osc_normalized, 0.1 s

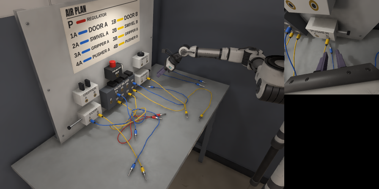R 854 -201 935, 58 29 -76, 45 -89 -1, 25. Base. Camera 288 804 1576, 47 -67 -57, -82 -57 0

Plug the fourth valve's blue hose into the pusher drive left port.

[0.003, 0.006, -0.019, 0.000, 0.000, 0.000, 0.62, 0.000, 0.000, 0.000]
